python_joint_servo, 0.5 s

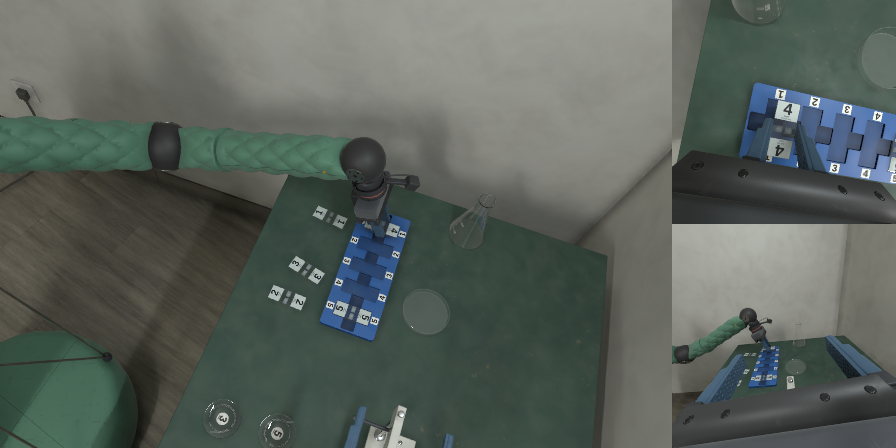R joints 35 69 -20 106 -48 38 -58, 792 -419 292, 58 81 -7, 81 -57 13, 110. L joints 57 14 -40 80 -135 96 5, 963 22 42, 28 -21 -93, -59 -81 1, 31. Torso joints 550. Camera 594 -492 1058, 23 46 -86, 95 -29 10
right.servo_j([0.611, 1.206, -0.356, 1.856, -0.831, 0.671, -1.018])
right.gripper.move(0.110)
left.servo_j([1.002, 0.240, -0.706, 1.401, -2.357, 1.679, 0.079])
left.gripper.move(0.031)
torso.move(0.550)

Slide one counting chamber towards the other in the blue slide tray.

right.servo_j([0.617, 1.206, -0.359, 1.856, -0.834, 0.671, -1.014])
left.servo_j([0.994, 0.199, -0.795, 1.528, -2.370, 1.699, 0.249])
left.gripper.move(0.023)
torso.move(0.549)
